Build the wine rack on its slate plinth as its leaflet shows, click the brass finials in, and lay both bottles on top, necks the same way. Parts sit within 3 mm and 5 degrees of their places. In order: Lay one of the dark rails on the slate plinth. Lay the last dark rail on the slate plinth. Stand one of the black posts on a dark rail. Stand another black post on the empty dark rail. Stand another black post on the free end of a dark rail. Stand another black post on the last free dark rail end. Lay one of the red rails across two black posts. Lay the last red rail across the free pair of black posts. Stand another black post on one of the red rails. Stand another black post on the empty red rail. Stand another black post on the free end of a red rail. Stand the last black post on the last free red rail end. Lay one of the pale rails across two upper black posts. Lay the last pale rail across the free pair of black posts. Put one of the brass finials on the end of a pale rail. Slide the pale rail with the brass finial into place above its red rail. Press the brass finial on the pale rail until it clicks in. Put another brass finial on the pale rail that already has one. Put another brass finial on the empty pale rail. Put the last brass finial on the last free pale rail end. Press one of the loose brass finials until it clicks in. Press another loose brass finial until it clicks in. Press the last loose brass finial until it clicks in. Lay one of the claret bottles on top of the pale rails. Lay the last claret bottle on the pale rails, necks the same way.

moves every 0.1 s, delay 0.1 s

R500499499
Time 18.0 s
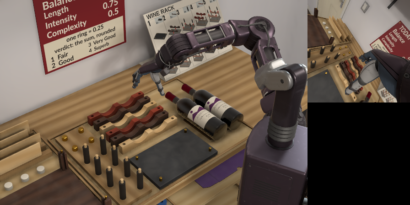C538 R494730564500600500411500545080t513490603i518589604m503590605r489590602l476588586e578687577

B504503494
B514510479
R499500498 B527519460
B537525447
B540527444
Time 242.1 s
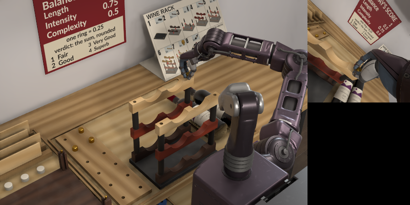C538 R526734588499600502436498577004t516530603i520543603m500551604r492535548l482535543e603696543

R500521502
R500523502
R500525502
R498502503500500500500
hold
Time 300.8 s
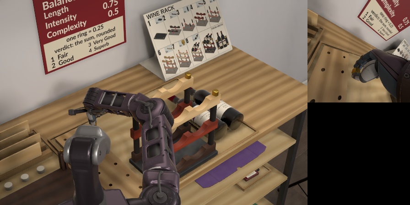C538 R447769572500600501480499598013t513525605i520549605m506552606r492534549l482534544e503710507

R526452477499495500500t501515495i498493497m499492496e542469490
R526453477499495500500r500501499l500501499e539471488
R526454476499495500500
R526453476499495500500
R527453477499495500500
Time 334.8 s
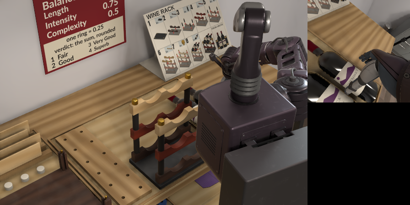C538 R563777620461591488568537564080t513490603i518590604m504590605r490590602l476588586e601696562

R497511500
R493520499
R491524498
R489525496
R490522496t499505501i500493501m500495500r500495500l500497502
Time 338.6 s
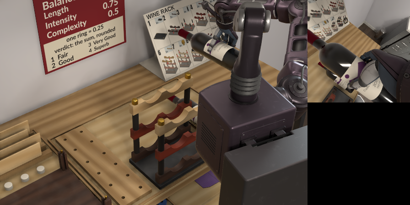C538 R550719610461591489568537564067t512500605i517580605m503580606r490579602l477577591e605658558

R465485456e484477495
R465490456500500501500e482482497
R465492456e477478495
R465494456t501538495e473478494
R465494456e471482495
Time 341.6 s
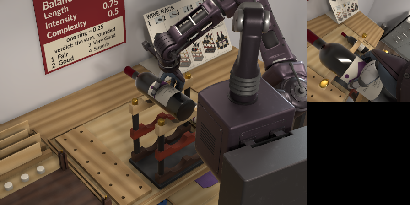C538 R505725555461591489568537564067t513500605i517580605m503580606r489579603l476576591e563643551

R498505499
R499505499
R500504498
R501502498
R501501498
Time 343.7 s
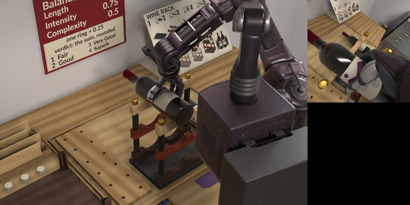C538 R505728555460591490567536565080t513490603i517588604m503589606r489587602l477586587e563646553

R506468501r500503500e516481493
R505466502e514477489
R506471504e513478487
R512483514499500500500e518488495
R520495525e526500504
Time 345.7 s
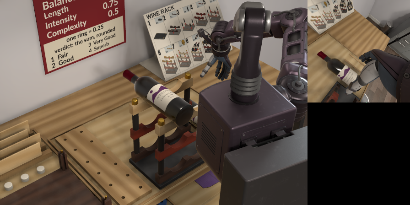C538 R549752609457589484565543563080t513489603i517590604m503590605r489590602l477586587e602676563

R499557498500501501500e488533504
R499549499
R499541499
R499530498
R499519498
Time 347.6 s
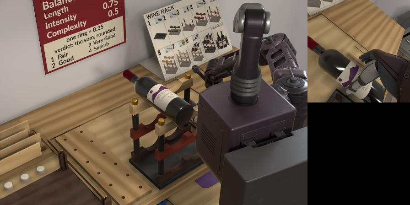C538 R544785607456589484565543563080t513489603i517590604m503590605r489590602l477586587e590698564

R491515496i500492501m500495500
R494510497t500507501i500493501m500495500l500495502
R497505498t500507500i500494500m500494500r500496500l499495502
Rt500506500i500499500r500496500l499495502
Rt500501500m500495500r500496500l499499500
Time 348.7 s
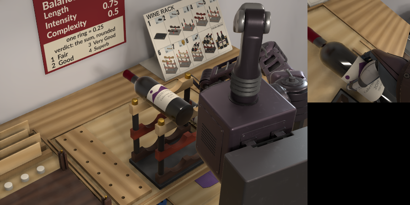C538 R541792606456589484564543563067t513499605i517580605m503579605r489578602l477577591e586701564

Ri500479500
hold
R499496499
R499491498
R499483499
R499474499
R500465499
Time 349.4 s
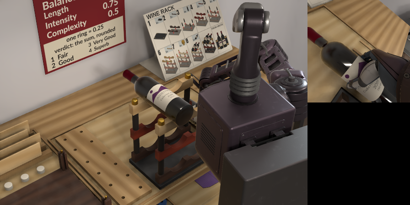C538 R540788606457589484565543563067t514500605i517581605m502580605r489579602l477577591e588698564

R501453498
R501445499t499538494i500478500m501488499r501494500
R501442499e515464501
R500443499
R500442499
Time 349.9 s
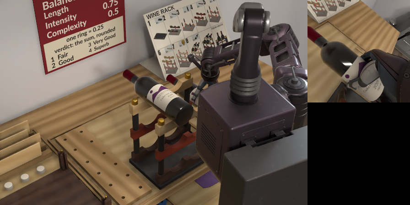C538 R541765606457589485565543563067t514500605i517581605m503580605r489579602l477577591e595683565

R500442498
R500442498
R499443498
R499442498t498538494
R498444494
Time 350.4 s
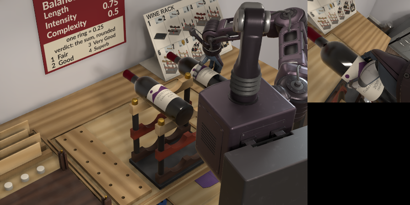C538 R541739606457589485565543563067t514500605i517581605m503580605r489579602l477577591e600671563

R496447490e503473494
R492454484e498469493
R489459478e496468492
R485468471e494469491
R483474464e493473491
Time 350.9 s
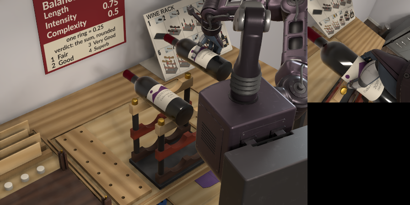C538 R537720599457589485565543563067t513500605i517581605m503580605r489579602l477577591e600657559

R479481458e491477492
R478487454e490484495
R477492453e485483495
R479496457500499500500e482480493
R482501463e481484494
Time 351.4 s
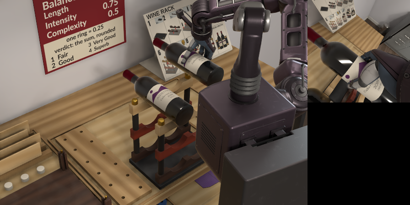C538 R527715578457589485565542563067t513500605i517581605m503580605r489579602l477577591e593647556

R486507470e484492497
R491513479e487501501
R495518489e493510506
R498517495
R500513497
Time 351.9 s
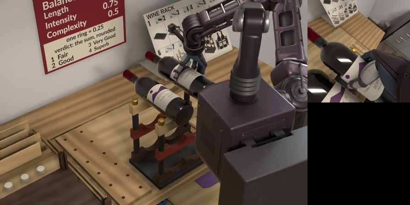C538 R522723570457589484564543564067t513500605i517581605m503580605r489579602l477577591e587648557

R501506498t498538494m502488499r501493500l501497501
hold
R500497498
hold
R500496498
hold
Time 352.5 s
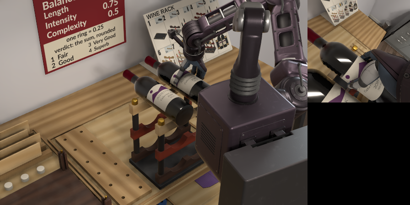C538 R522726570457589484564543564067t512500605i517580605m504580605r490579602l478578591e587649558

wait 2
R499500498
R498504498500501501500
R498506497t500537495m500488500l499497501
R499505498
R500504498
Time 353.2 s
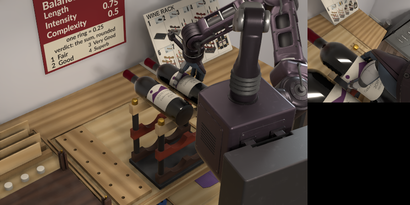C538 R521728570456588484564544563067t512500605i517580605m503580605r490579602l477577591e586651558

R501502498
R500500498501500500500
R500499498m501488499r500493501l500496501
R500499498
R500499498
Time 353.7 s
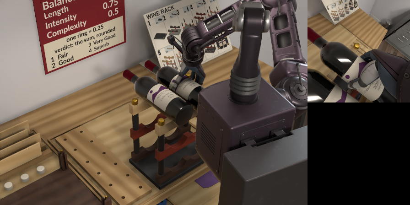C538 R521731570456588485564543563067t513500605i517580605m503580605r489579602l477577591e585652559

R500499498
R500499498
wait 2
R499501498t499520500i500489501m500494500r500498500l500498501
Rt500501500i500501500m500501500r500501500l500501500
R499500498t500498500i500502500m500502500r500502500l500502499
R499499498t500497500i500504500m500505500r500504500l500504498
Rt500492499i500508499m500510500r500507500l499509496
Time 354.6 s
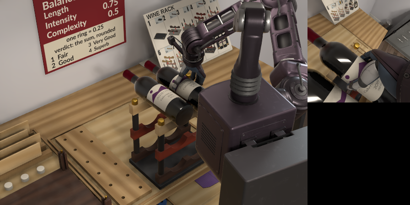C538 R522731570456588485564543563072t513496604i517582605m503581605r489580603l478577591e585652559

R499498498t499492499r500507500l499509496
R502493499t500495499m500505500r500507500l499509496
R505487500l499505497
R507477501r500503499
R508470501
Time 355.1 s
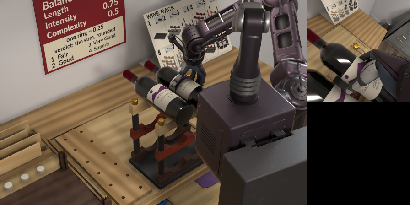C538 R523728570456588485564543563080t513489603i517589604m503590606r489589603l477586587e588650558

R510467502
R513468503
R518471504e523488489
R522475505
R520482505
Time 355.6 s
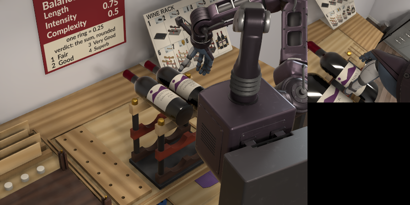C538 R529713572456588485564543563080t513489603i517589604m503590606r489590602l477586587e598644553

R513488503e513493492
R505494501
hold
R499499499
hold
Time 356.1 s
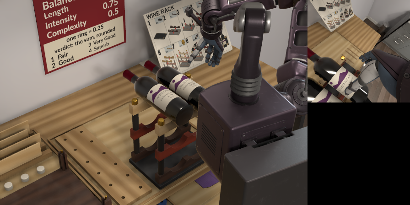C538 R534709573456588485564543563080t513489603i517589604m503590606r489590602l477586587e602642551

hold
hold
hold
R498500499
hold
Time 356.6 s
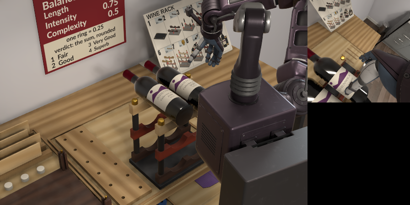C538 R534709574456588485564543563080t513489603i517589604m503590606r489590602l477586587e602642551

hold
hold
hold
hold
hold
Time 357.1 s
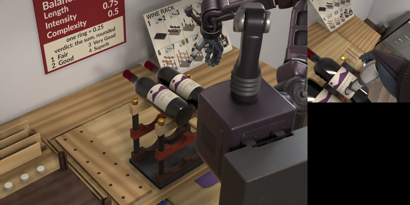C538 R534709574456588485564543563080t513489603i517589604m503590606r489590602l477586587e602642551

hold
hold
hold
hold
hold
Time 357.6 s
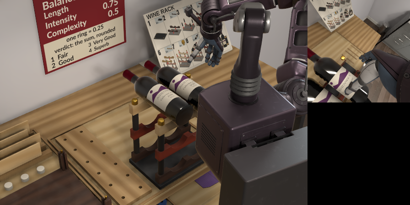C538 R534709574456588485564543563080t513489603i517589604m503590606r489590602l477586587e602642551

done
